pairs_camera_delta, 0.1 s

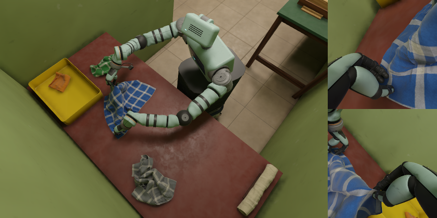R -306 -144 1146, -12 52 85, -62 63 -47, 0, tips 13 32 104, 18 39 105, 4 36 103. L -265 141 1206, 3 39 92, 94 -32 10, 16, tips 13 -25 105, 18 -53 106, 3 -53 105. Base. Camera 1178, 1 -40 -91

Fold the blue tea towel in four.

R: position x=+1 y=+9 z=-1 rotation rx=+0.1 ry=-0.6 rz=-1.6 thumb thumb_x=+5 thumb_y=+32 thumb_z=-20 index index_x=-5 index_y=-24 index_z=-15 middle middle_x=+1 middle_y=-9 middle_z=-6 | L: position x=+4 y=+16 z=-4 rotation rx=+0.0 ry=-0.5 rz=-1.9 grip=+1 thumb thumb_x=+0 thumb_y=+0 thumb_z=+0 index index_x=+0 index_y=-2 index_z=+0 middle middle_x=+0 middle_y=-1 middle_z=+0 | base forward=+0 left=+0 turn_left=+0.0
